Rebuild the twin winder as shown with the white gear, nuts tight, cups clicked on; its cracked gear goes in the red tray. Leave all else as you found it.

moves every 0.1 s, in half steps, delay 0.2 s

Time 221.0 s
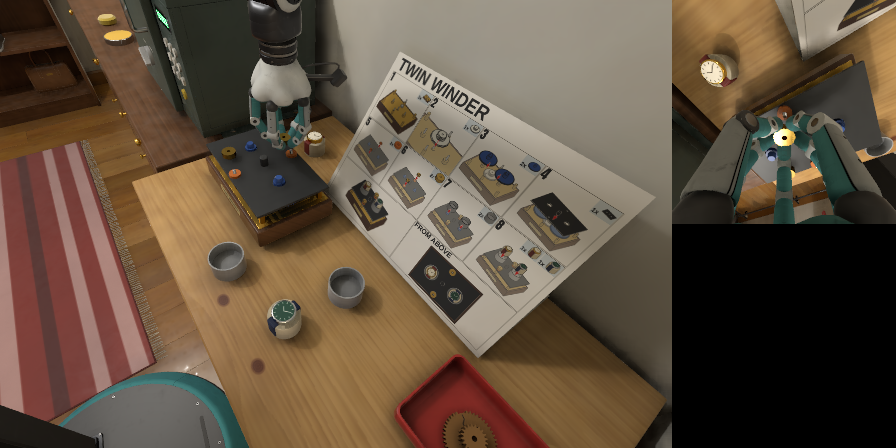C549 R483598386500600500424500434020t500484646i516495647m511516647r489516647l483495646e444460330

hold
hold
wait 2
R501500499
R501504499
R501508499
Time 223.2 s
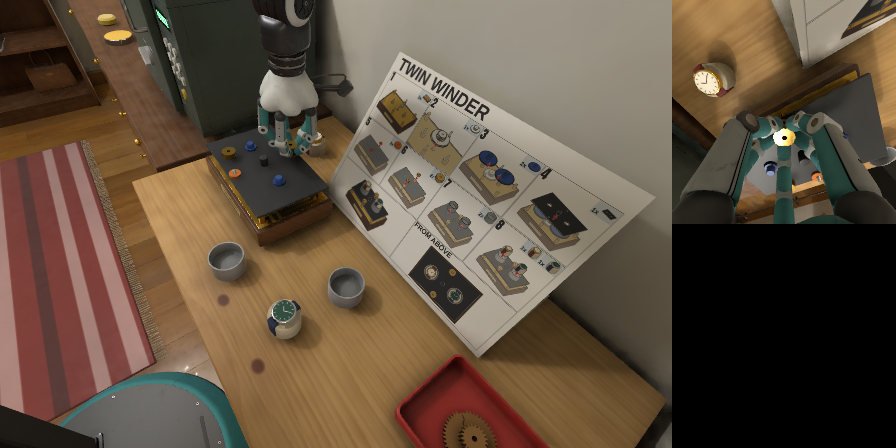C549 R484602387500600500424500434020t500484646i516495647m511515646r489515646l483495646e445463331

hold
hold
R499502496
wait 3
R499500496
R497498497
R499496499
hold
R502494496
R500494494
R499498496
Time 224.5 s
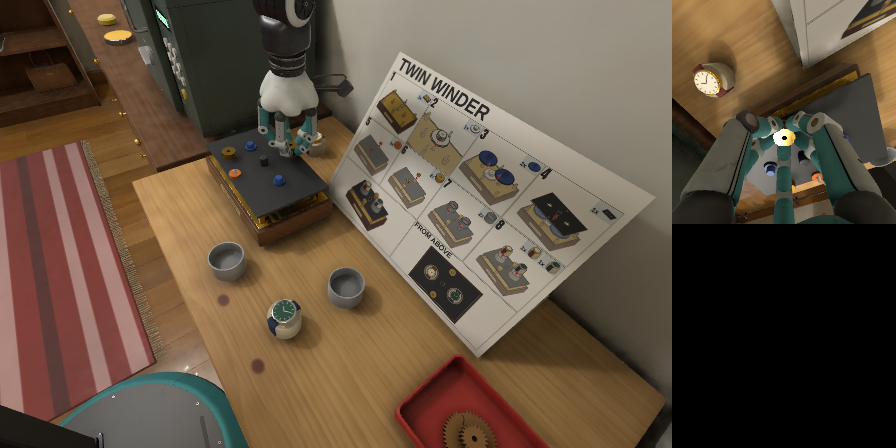C549 R484601387500600500424500434020t500484646i516496647m511515646r489515646l483495646e445462331

R499502496
R500504497
R500502497
R499502496
hold
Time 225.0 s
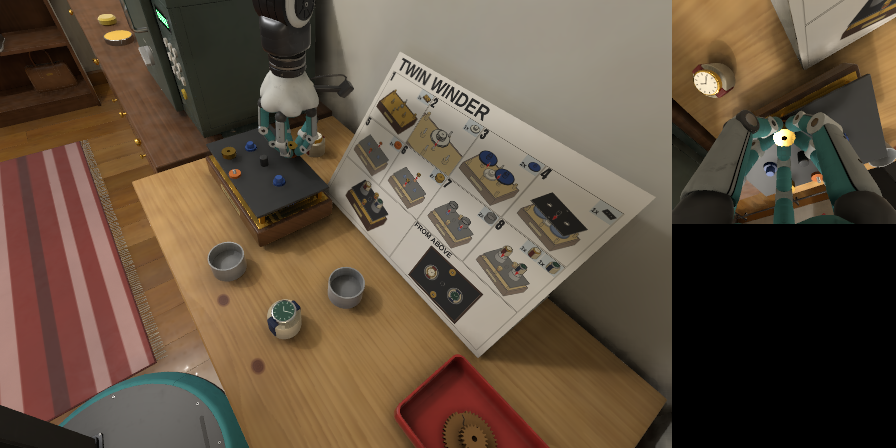C549 R484602387500600500424500434019t500484645i516496647m510515646r489515646l483495646e445463331

R497500497
R496498496r513484488l516508490
Rt499509495i483504490
R496496498
R494496500
R496498498
R497500497t499509495r513483487l517509489
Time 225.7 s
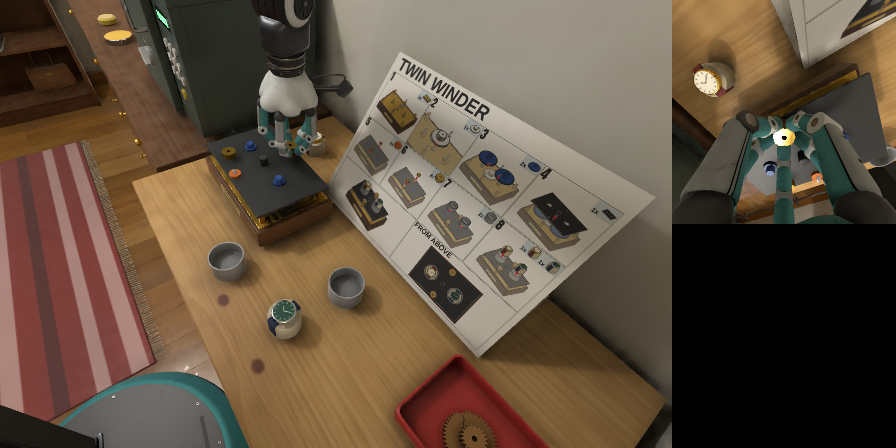C549 R484602387500600500424500435019t500484646i516495647m511515646r489515646l483495646e445462331

R499502496
R500504497
Rt499509495r513484488l516509490
R497504497
hold
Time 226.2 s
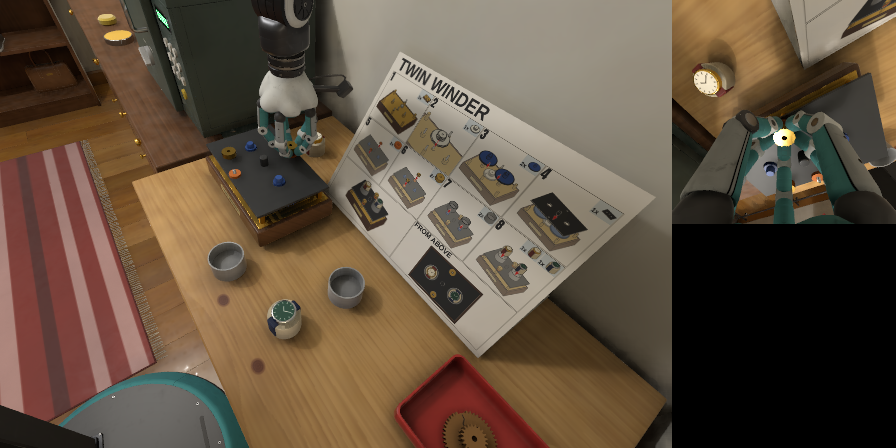C549 R484602387500600500424500434019t500484646i516495647m511515646r490515646l483495646e445463331

hold
R497502497
hold
R497500497
R497498500
hold
R499498499
R500500497
hold
R499502499
R500502500
R501498501
hold
R500500500m485488489r512483488l517508489
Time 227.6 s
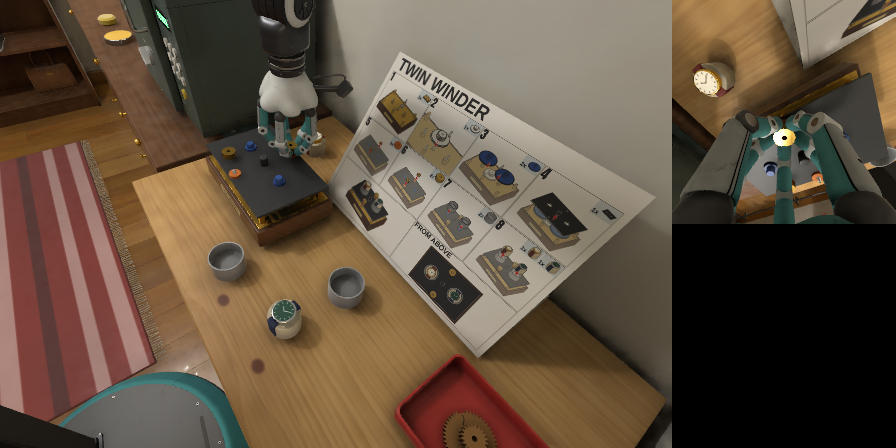C549 R484602387500600500424500434019t500484645i516495647m511515646r490515646l483495646e445463331

R500500497
hold
Rl516508490
R499502499
R501500499
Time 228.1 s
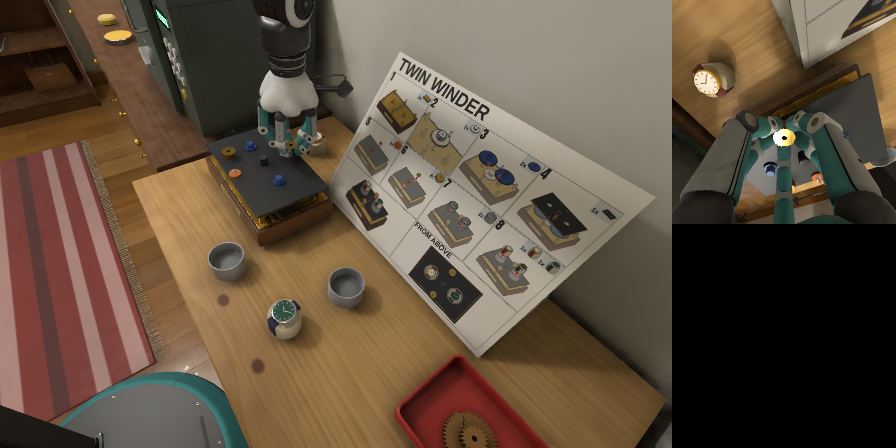C549 R484602387500600500425500434019t500484645i516495647m511515646r489515646l483495646e445463331

R504498499
R503498500
R503496500
R503494497
R503496497
R503498497
R502500496
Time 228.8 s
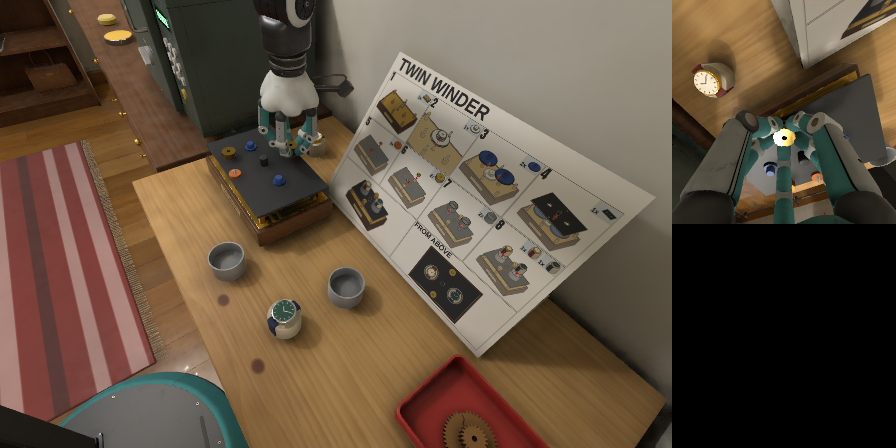C549 R484602387500600500425499434020t500484645i516495646m510516646r489515646l483495646e445463331

R500502497
Rt499509496i483503491m487487490l516510490
R503500497
R504498496
R500498494
R499498496
